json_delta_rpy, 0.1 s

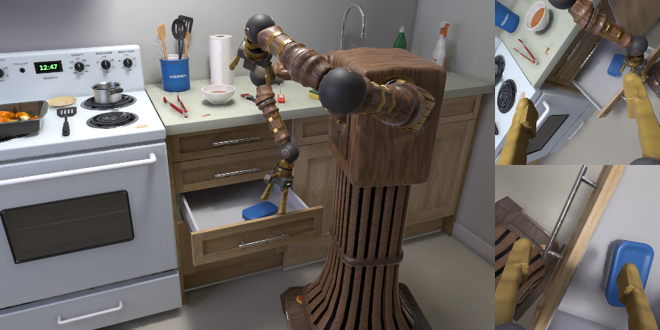R 332 -111 166, 27 9 -96, 46 -88 5, 100. L 422 36 695, 5 -74 -67, -89 27 -37, 100. Camera 506 1236 969, -5 -90 -43, -100 6 -1

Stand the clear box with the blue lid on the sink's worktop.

{"right": {"position": {"x": 5.3, "y": -7.6, "z": -3.2}, "rotation": {"roll": 0.6, "pitch": 0.0, "yaw": 0.2}}}
